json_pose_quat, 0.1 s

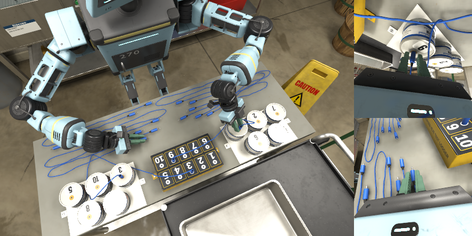R 472 -133 31, 5 81 -58, 100 -6 1, 12. L 599 274 82, 49 28 -82, -49 87 0, 22. Base. Camera 825 -92 876, -41 15 -90, 37 93 -1
{"right": {"position": [0.472, -0.133, 0.031], "rotation": [0.309, -0.646, -0.612, -0.335], "gripper": 0.012}, "left": {"position": [0.599, 0.274, 0.082], "rotation": [0.287, -0.242, 0.924, 0.074], "gripper": 0.022}, "base": [0.000, 0.000, 0.000]}

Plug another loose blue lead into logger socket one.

{"right": {"position": [0.480, -0.124, 0.067], "rotation": [0.279, -0.614, -0.661, -0.327], "gripper": 0.000}, "left": {"position": [0.597, 0.273, 0.084], "rotation": [0.287, -0.242, 0.924, 0.075]}}
